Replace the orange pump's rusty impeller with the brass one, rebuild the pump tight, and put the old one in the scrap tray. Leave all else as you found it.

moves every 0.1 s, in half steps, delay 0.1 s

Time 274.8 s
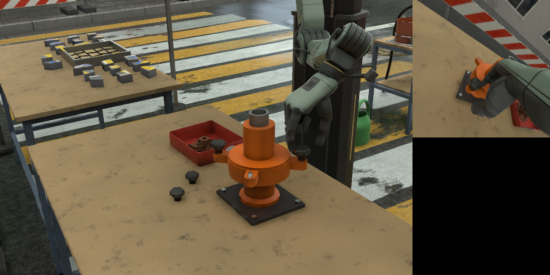C525 R559630515501600499404500470033t519521649i518596651m507552589r487549579e579596610

R539502470i501493499
R528500447
R509502437
R484504447
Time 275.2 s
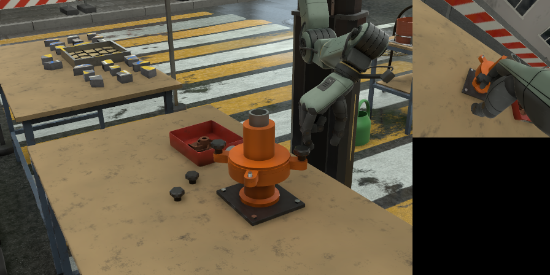C525 R566630510500600500404500472028t519521649i520585649m507552589r487549579e582593606

R461502470i499506501
R452498499i499507501
R454500526i498508501
R465502549i497508500
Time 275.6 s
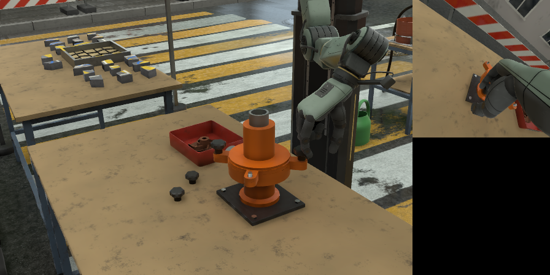C525 R560630503501600500405501469029t519522649i522587650m507552589r487549579e579591601

R479502565i497503500
R508502560i497493500
R524502543i499491500
R513502529i499492499
